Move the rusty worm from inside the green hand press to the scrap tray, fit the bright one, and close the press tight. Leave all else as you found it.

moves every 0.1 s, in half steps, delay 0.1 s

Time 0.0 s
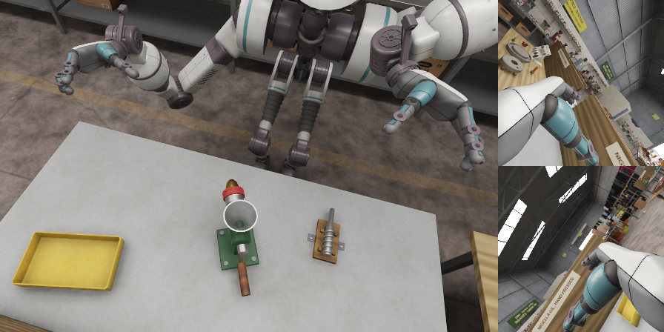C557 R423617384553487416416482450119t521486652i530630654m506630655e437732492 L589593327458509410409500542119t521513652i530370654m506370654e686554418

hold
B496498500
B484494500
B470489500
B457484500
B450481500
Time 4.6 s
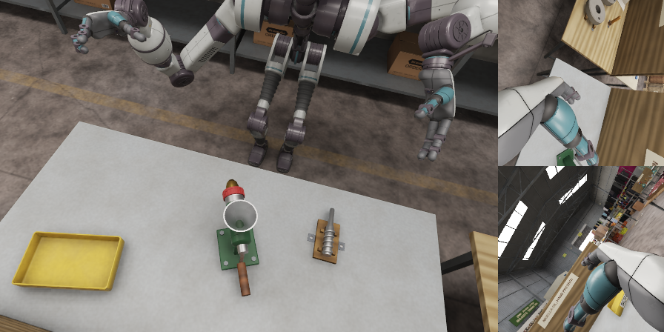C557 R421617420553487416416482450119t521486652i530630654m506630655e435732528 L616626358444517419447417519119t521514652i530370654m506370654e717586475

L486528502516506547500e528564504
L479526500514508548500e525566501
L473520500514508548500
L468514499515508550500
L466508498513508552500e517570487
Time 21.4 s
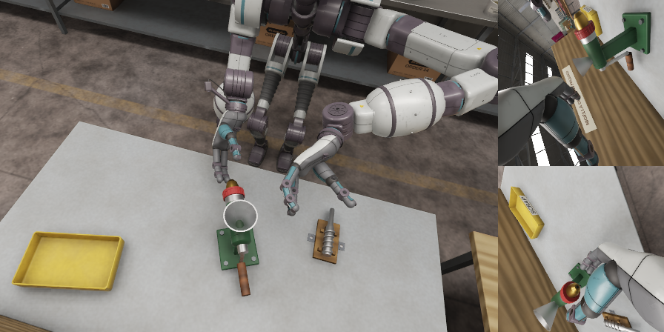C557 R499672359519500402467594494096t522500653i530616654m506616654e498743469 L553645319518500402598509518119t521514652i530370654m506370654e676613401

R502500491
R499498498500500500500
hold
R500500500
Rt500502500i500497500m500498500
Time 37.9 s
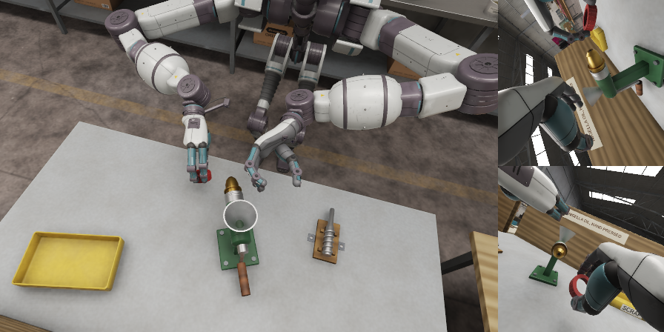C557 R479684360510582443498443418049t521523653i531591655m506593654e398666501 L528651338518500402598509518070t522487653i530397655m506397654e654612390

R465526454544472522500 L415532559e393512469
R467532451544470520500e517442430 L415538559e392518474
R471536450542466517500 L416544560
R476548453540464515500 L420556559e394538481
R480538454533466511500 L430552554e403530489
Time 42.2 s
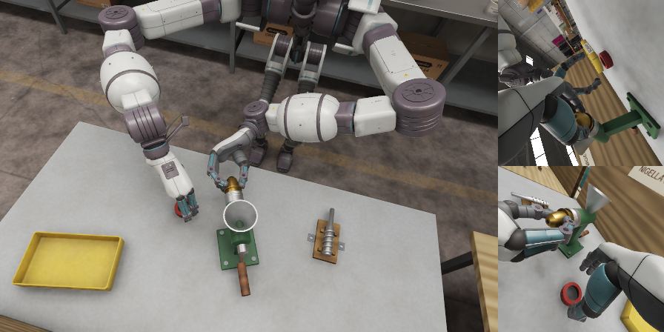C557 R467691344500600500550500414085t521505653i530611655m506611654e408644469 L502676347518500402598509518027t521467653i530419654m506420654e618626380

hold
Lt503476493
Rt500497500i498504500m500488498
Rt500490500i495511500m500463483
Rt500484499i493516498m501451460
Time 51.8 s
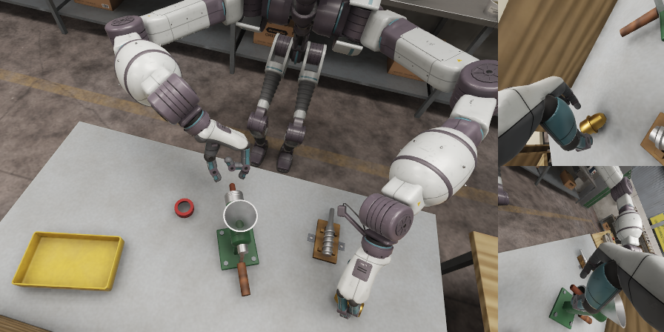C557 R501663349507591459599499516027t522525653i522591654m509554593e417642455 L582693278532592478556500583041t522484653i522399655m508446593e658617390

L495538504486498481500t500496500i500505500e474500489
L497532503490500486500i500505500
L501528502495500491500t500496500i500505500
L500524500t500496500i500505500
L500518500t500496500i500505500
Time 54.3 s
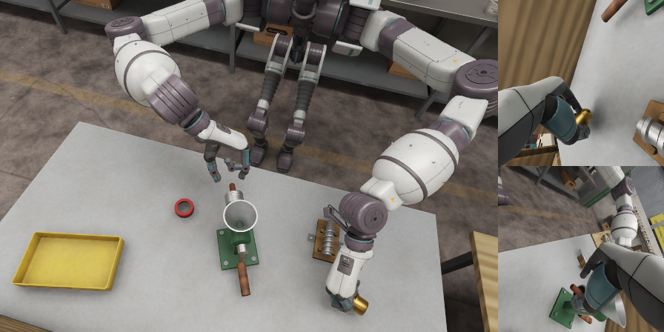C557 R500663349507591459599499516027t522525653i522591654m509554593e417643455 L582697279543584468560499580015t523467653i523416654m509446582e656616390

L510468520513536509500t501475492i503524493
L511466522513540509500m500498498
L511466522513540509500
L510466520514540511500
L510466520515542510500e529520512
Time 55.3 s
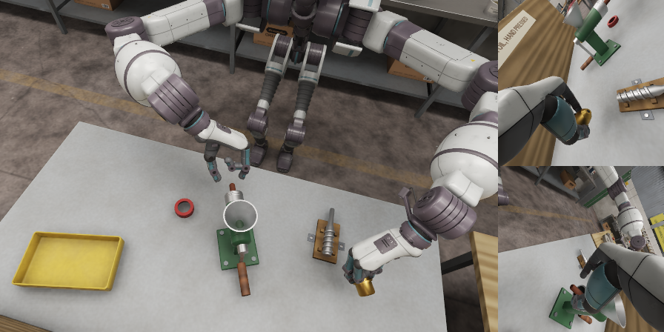C557 R501663349507591459599499516027t522525653i522591654m509554593e417643455 L586681289508595470597499524016t523466653i523416655m509444578e675622398

hold
hold
hold
R501504498t500503500i500499500
R503510495t500507500i500496500
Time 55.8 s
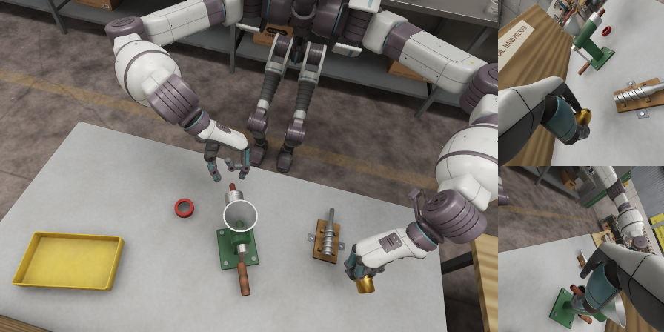C557 R501663349507591459599499516027t522525653i522591654m509554593e417643455 L586680290505596472598500518016t523466653i523416655m509444578e675624398

R503518491498498501500
R504526486t500505500i500496500
R504530486500498500500t500504500i501496500
R504528486500496500500t500504500i501496500
R505518488t499504500i500496500
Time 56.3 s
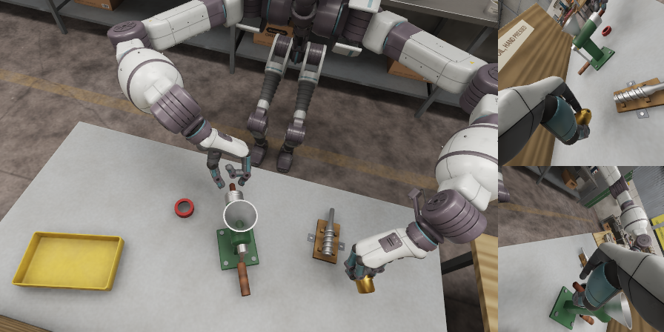C557 R501668346507591459599500517018t522532653i522587655m509554593e419646453 L586680290505596472598500518016t523466653i523416655m509444578e675624398

R505512494t500504500i500496500
Rt500505500i500496500
R498502501t500505500i500496500
Rt500505500i501496500
Rt500505500i501496500
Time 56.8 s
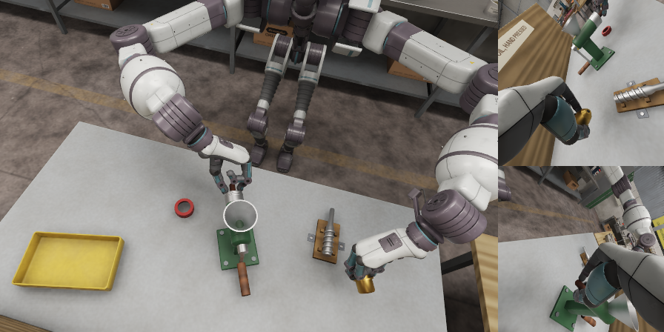C557 R502672344508591459598500518008t522539653i523580655m509554593e420648452 L586680290505596472598500518016t523466653i523416655m509444578e675624398

Rt500505500i501496500
Rt500505500i500496500
Rt500501500i499500500
Rt501512496i501489497m500500498
Rt502523491i504478492m500499496
Rt504531486i506469487
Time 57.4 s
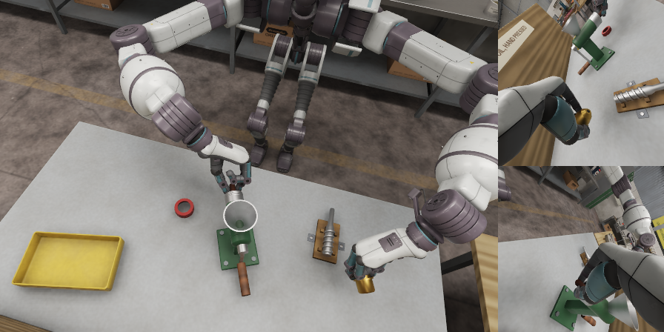C557 R502672344508591459598500518001t522544654i523577655m509554593e420648452 L586680290505596472598500518016t523466653i523416655m509444578e675624398

Rt503530487m500500496
R501498504t503530487i506469487m500500496
R500498508m500500496
R498498515m500500496
R497498526
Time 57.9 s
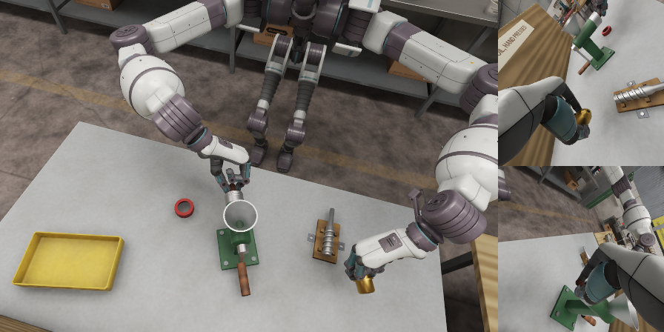C557 R502672344508591459598500518000t521546653i524575655m509554586e420648452 L586681290505596472598500518016t523466653i523416655m509444578e675624398

R495498539m500500496 L499494502
R493498548e473496535
R492500550498498501500t505530487m500500496
R493502548496498499500
R494504543496498499500
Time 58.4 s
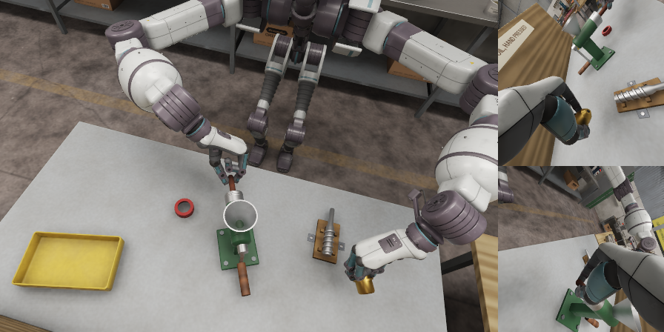C557 R501672351508590458598500518000t520546653i524575655m509554581e415648459 L586681290505596472598500518016t523466653i523416655m509444578e674624398

R494504537496498499500m500502499
R496504530496498499500
R498504521498500499500
R500500515
R500498508500498500500
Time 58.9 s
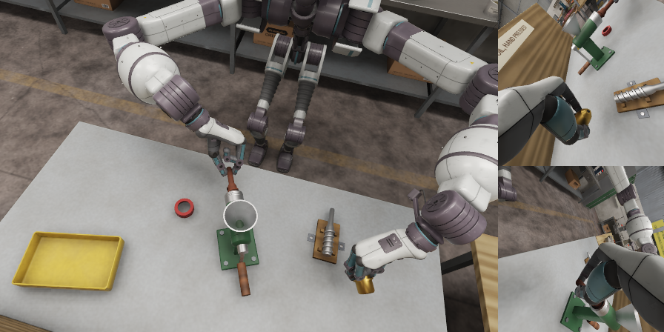C557 R499673359508588454598500518000t521546653i524575655m509556579e410650466 L586681290505596472598500518016t523466653i523416655m509444578e674624398

R500498506
hold
R501498502500500500500
hold
hold
L501496502
R501500502
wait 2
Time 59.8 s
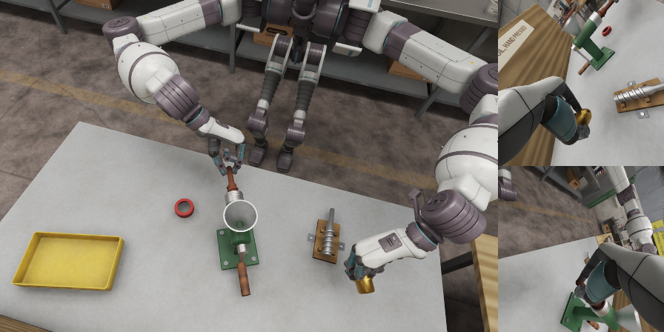C557 R499674359508588453598500518000t521546653i524575655m509556579e410650466 L586680290505596472598500518016t523466653i523416655m509444578e674624398

R500498500
Rt504528488i505471487
R501498502t502514495i503485495
R500500506t499500500i499500500
R501500510t496500500i493501500 Lt500476492i504525492
R500498508t498500500i497501500
R501498502t500500499i499500499
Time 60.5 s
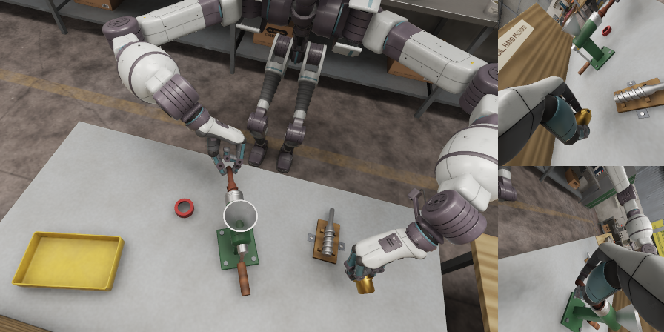C557 R499674360508588453598500518002t521544653i525577655m509556579e410650466 L586680290505596472598500518016t522466653i523416655m509444578e674624398

R501498498t500499499i499501499
R502498491t501495499i499505499m500500501
R504496484t500487500i498510500m500498505
R504496478t500485500i498511500m500496507
R505496475t500486501i498511500m500500507
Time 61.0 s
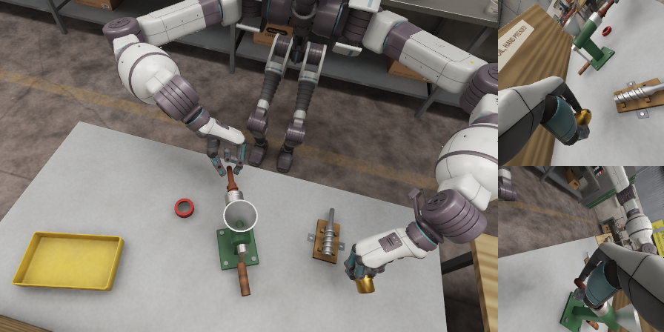C557 R499673359509588453598500518007t521541652i523580654m509556579e411650465 L586680290505596472598500518016t522467653i523417655m509444578e674624398

R505496469t500491501i499507500m500500508
R508498464i499503500m500501507
R509500460i500499500e522494468
R508500458i500499500e524492468
R506500465
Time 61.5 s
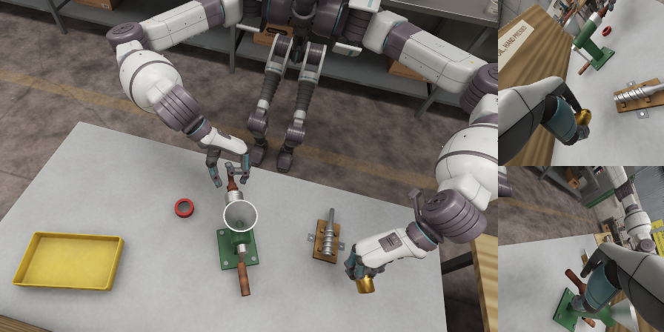C557 R501673349509588454598500518029t521524654i522593655m509554592e416650458 L586680290505596472598500518016t522467653i523417655m509444578e674624398

R505502475
R502502487m500500501
hold
hold
hold
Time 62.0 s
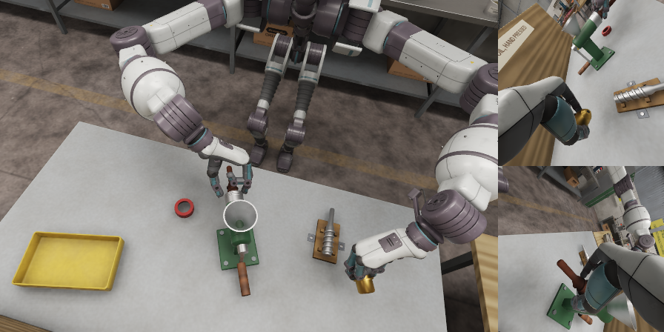C557 R503673343509588453598500518029t521524654i522592655m509554593e419650453 L586680290505596472598500518016t522467653i523417655m509444578e674623398

hold
R499498498500498500500t500503500i500498500
Rt501506500i501495500
R501498496
Rt500506499i500495500
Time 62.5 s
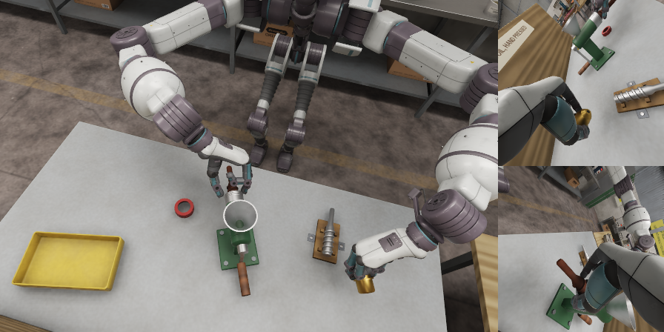C557 R503673343509588453598500519027t521525654i522591655m509554593e420650453 L586680290505596472598500518016t522467653i523417655m509444578e674623398

R499498498t500505499i500496500
Ri500496500
Rt500503500i501495500
Ri500499500
Rt500503500i500501500
Rt500504500
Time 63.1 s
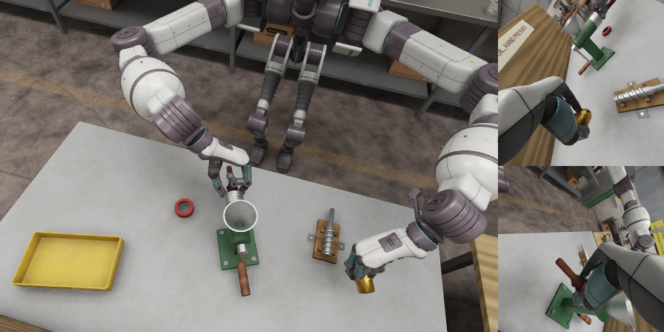C557 R502672342509588453598500519016t522533653i523586655m509554593e420650452 L586680290505596472598500518016t522467653i523417655m509444578e674623398

hold
Rt499504500
Rt499504500
Rt499505500
R502500501500498500500t499505500
Rt499501500i500498500
R502500499t500510497i501490498m500500498
Rt501519494i503481495m500499496 Lt502475493i504524492
R501500502t502526491i504476493
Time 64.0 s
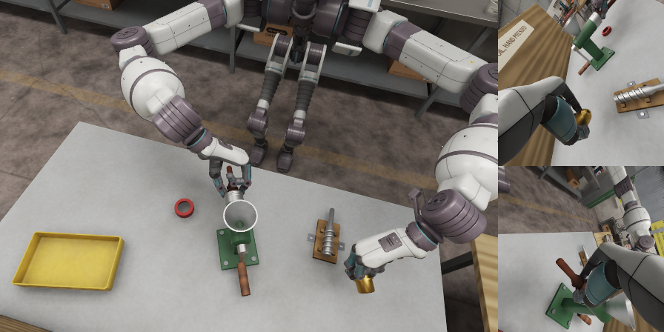C557 R502672342509588453598500520012t522537654i523584655m509554592e420650452 L586680290505596472598500518016t522467653i523417655m509444578e674623398

R499498504502500499500m500500496
R499498511504500501500i503477493m500500496
R499496517507500502500m500500496
R498494528m500500496
R494494537504500501500
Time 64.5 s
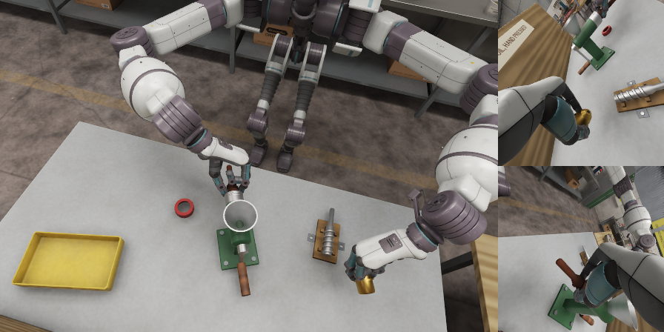C557 R502673343508590456598500519010t521539653i523584654m509554586e420649452 L586681290505596472598500518016t522467653i523417654m509444578e675623398

R492494544504498501500m500500496e478490525
R491494548e476492530
R491494553502500499500i504476493m500500497
R485492548502502499500m500501497
R473494535502504499500
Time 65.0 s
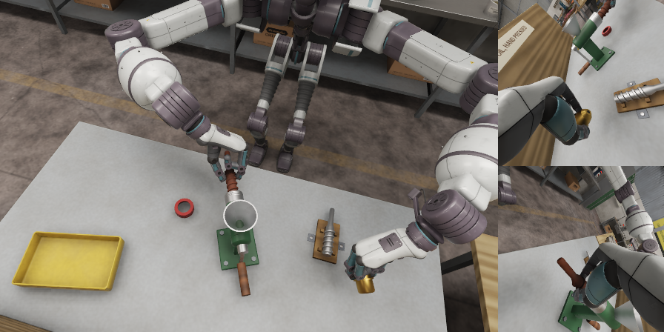C557 R500672354508590458598500519010t522539653i523584654m509554581e414649459 L586680290505596472598500518016t522467653i523417654m509444578e674624398

R456494521502510499500
R437494506504516499500m500501499
R421494492506522498500e479490533
R409492481506526498500e480484531
R405490474504528499500e485486525
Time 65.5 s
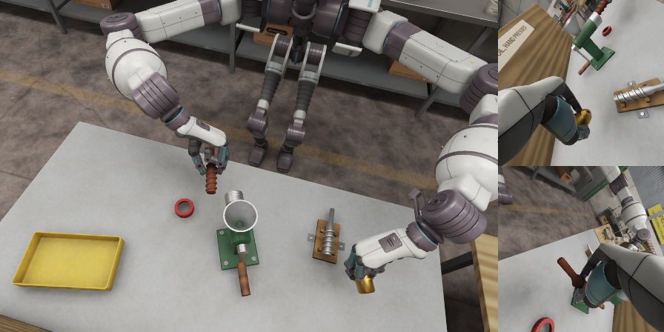C557 R484672357503592461600499505011t522539653i523584655m509555578e408648469 L586680290505596472598500518016t522467653i523417654m509444578e675624398

R407488469504530499500e489490520
R410488464504532501500e495488510
R410492458502532501500e498486501
R411492453502532501500e500488500
R414492450501532502500e504490493
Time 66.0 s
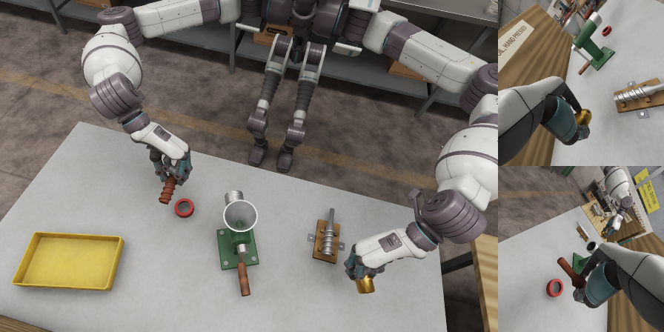C557 R458671347493594466597498476011t522539653i523584655m509555578e406645472 L586680290505596472598500518016t522467653i523417654m509444578e674624398

R418494447501532502500e508486485
R421498444499532504500e511484480
R422500442499532504500e515490475
R424504439499534504500e519492472
R427508436497534505500e521490467
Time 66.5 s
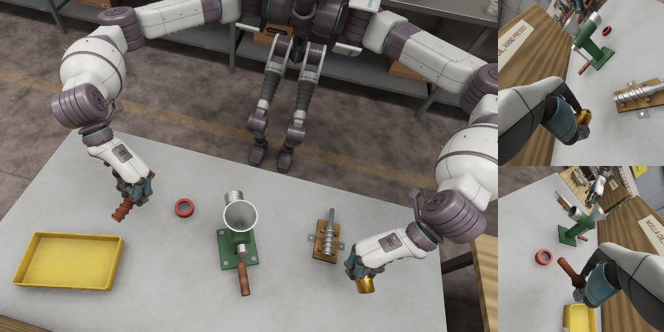C557 R435672332483594472586500449011t522539653i523584655m509555578e409642467 L586680290505596472598500518016t522467653i523417654m509444578e674624398

R429514436495534506500e523492464
R430518433495534506500e528494460
R431524435495534506500e530496462
R435532436493534506500
R438538437492534509500
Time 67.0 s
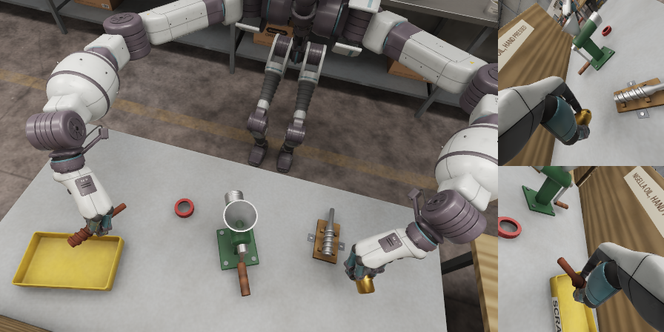C557 R415678315472594478565502424011t522539653i523584655m509555578e416641456 L586680290505596472598500518016t522467653i523417654m509444578e675624398

R441544440492532509500
R450544450493530506500
R461540459493524506500
R474526470493516506500
R484514482495510506500
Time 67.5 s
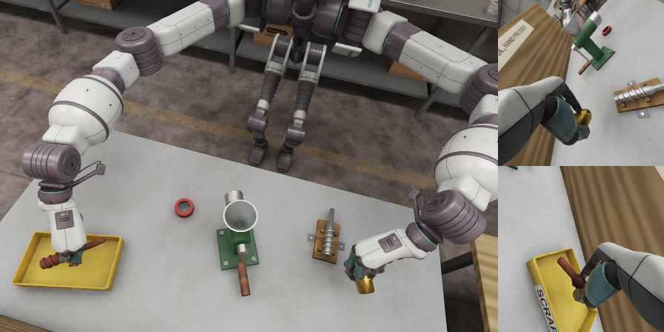C557 R400691302464592483543501410011t522539653i523584655m509555578e427644444 L586681290506596472598500518016t522467653i523417654m509444578e675624398

R494502493
hold
hold
hold
R502496499
Lt503474492i504523493
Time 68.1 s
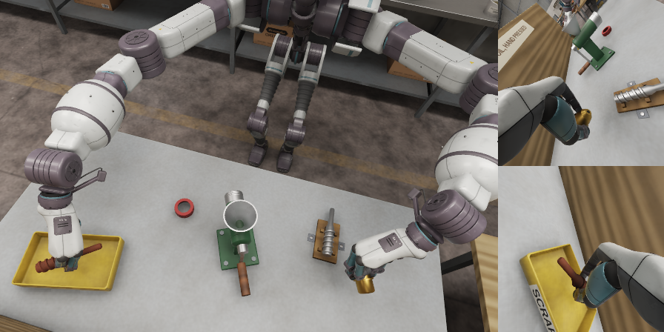C557 R399692300462591483540500408011t522539653i523584655m509555578e430645442 L586680290505596472598500518016t522467653i523417654m509444578e674624398

R502500501
R503506503499500502500
R503516503497500505500
R505530503497500505500e490510509
R505536503497498505500e490512509
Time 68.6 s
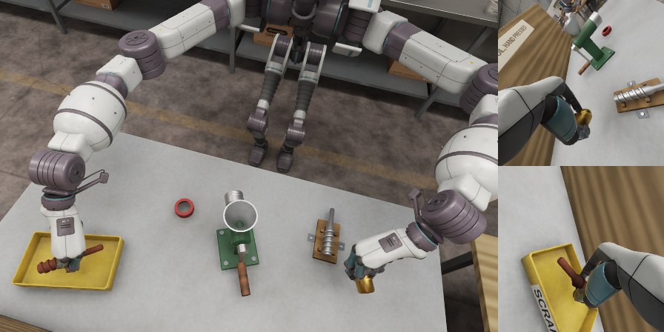C557 R399694300460590483540500408011t522539653i523584655m509555578e429646442 L586680290505596472598500518016t523467653i524417655m509444578e675624398

R503532503
R503524503499500502500
R502516501
R502510501t503523492
R501506502
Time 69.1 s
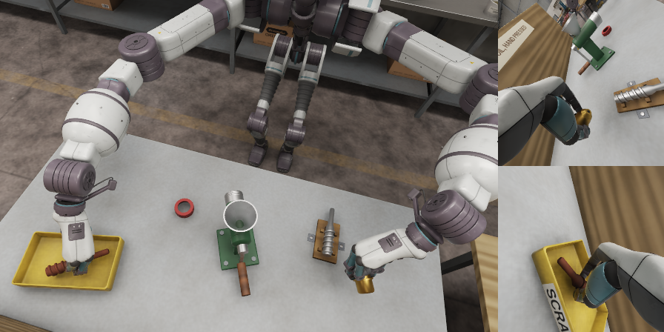C557 R400704300457589482540500408011t522539653i523584655m509555578e428650444 L586680290505596472598500518016t523467653i524417655m509444578e674624398

R501500502
hold
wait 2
R500500500t501512497i501488497
Rt501500500i500499500
R501498502t500499500i500501500
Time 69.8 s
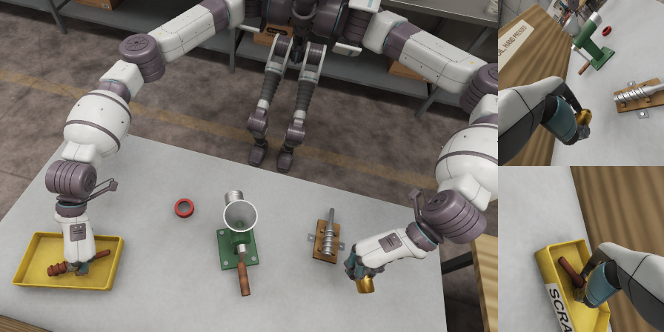C557 R400705300458589482540500408011t523539653i523584655m509555578e428651444 L586680290505596472598500518016t523467653i524417655m509444578e674624398

R501496502
R500486500t500500499i500501500
R500472500t500499500
R501454504t500495500i500504500m500500501
R503444510500498500500t499488500i499508499m500499507
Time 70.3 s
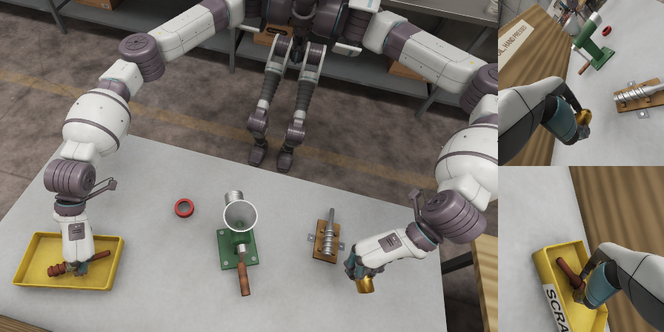C557 R400702300457589481540500409014t523537653i523587655m509555578e428650444 L586680290505596472598500518016t523467653i524417655m509444578e674624398

R511434524502496499500t499486500i499511500m500498509e474466524
R522430539501492498500t499486500i499511500m500498509e457464546
R533426563501488498500t499487500i499511500m500500507e441466568
R545426581503486497500t500490500i500509500m500501505
R557428587503484495500i500505500
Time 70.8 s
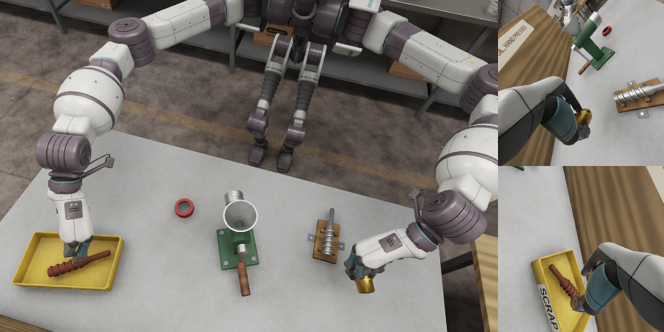C557 R404685308459589479546500411037t521519653i522601655m509553589e418641454 L586681290505596472598500518016t523467653i524417655m509444578e674624398

R567430586503482495500t500497500i500501500m500501502
R577438584505480496500i500498500e461476566
R586444579505480496500e471474550
R595452574505480494500e476482547
R602458570505480494500e483488534
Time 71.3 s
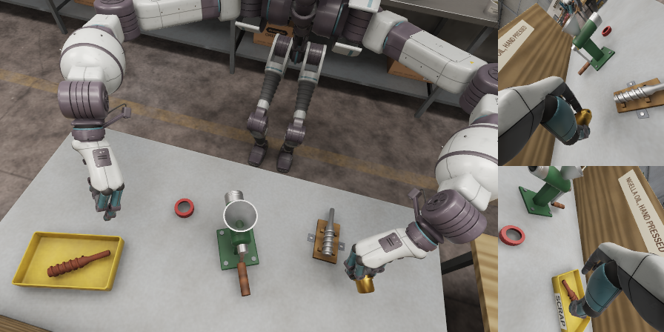C557 R423667331464590474560501420046t521513653i522604655m509555592e406635473 L586680290505596472598500518016t523467653i524417655m509444578e674624398

R608466562505482496500e491488519
R615474556503482497500e495488512
R619480550503480497500e499490504
R624488545503480495500e505494490
R627494535503480495500e510498478
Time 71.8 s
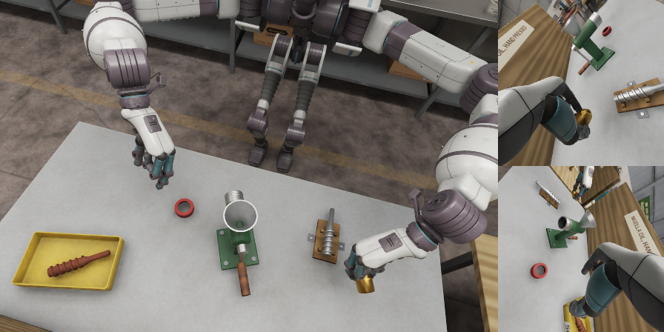C557 R453658347470591470573501431046t521513653i522604655m509555592e403632479 L586680290505596472598500518016t523467653i524417655m509444578e674623398

R630504530501482498500e516500468
R630510524501482498500e522496460
R631512520501482498500e528496452
R629520514501482498500e530504447
R628524510499484498500e537504441
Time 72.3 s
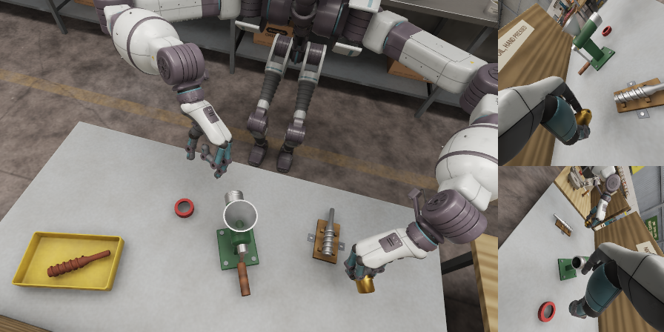C557 R487659354477591467583501445046t521513653i522604655m509555593e408631470 L586680290505596472598500518016t523467653i524417655m509444578e674623398

R626530504499484498500e542504437
R627530498499484498500
R626536496500484500500
R624540495498484501500e559512430
R622544491498484499500e565512431
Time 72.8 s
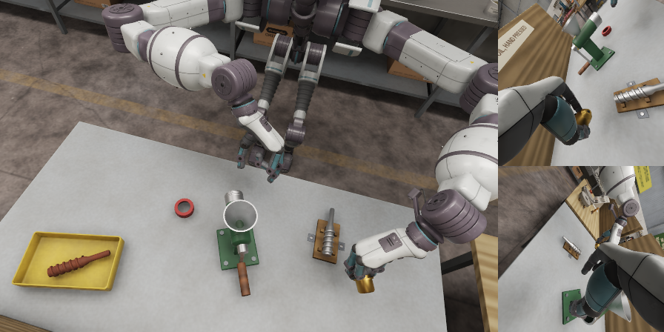C557 R522667355482591464590501457046t521513653i522604655m509555593e420633452 L586680290505596472598500518016t523467653i524417655m509444578e674624398

R621546485498486499500e567520432
R620550481498486499500e574526432
R617550478498486499500e579528435
R604546479498488501500e573526445
R589542484498490501500e564524456
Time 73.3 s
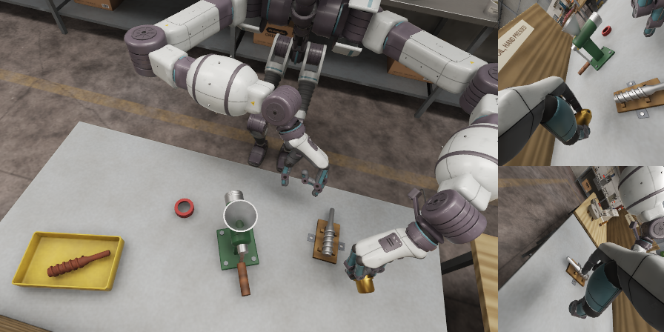C557 R552678351487591461595500469046t521513653i522604655m509555593e439638434 L586680290505596472598500518016t523467653i524417655m509444578e674624398

R563528488498492499500e547518469
R539518492e526512484
R516506497
R504500499
hold
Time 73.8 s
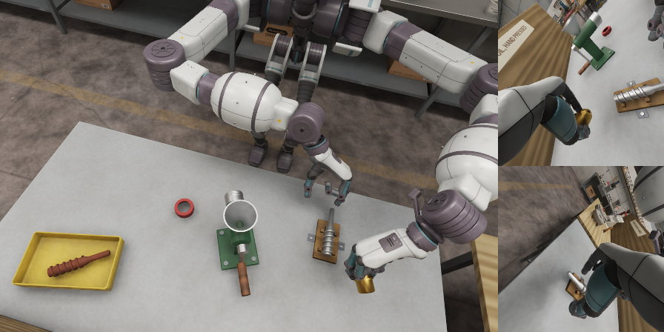C557 R571687347489591459597500475046t521513653i522604655m509555593e451641426 L586680290505596472598500518016t523467653i524417655m509444578e674623398

hold
R500512508500498500500
R503524518
R506538527
R508548533
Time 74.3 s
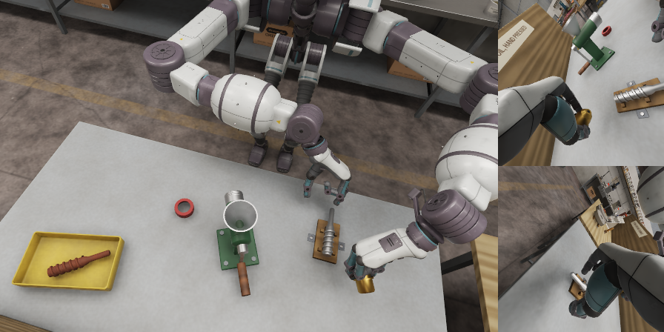C557 R571690349490591459597500476046t521513653i522604655m509555593e450643426 L586680290505596472598500518016t523467653i524417655m509444578e675624398

R506550527
R503542516e495520504
R498530501
R497518488500498500500
R497506484
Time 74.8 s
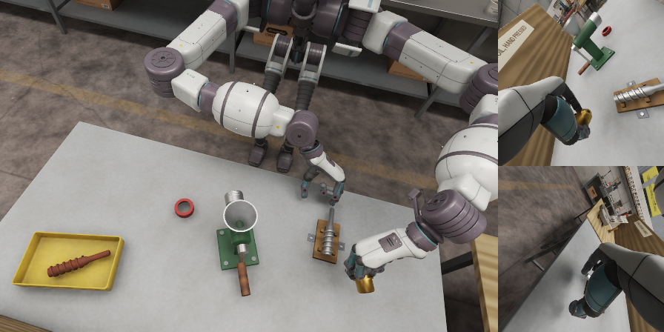C557 R572701353490591459597500476046t521513653i522604655m509555593e449650427 L586680290505596472598500518016t523467653i524417655m509444578e675624398

R502498487
R518484490
R531476493
R534478496 Lt504474492
R527484498
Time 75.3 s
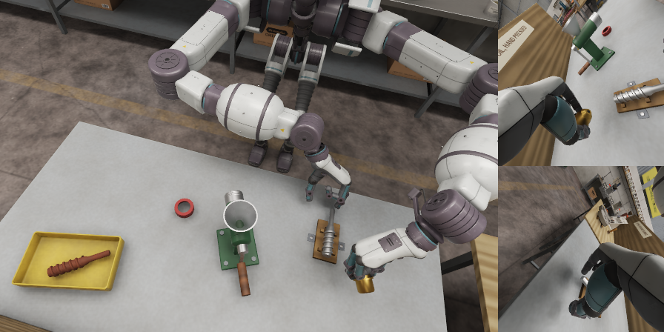C557 R576699350490591459597500477046t521513653i522604655m509555593e453649425 L586680290505596472598500518016t523467653i524417655m509444578e674624398

R515490500
hold
hold
Lt501474492
R499500498t500502500i500498500
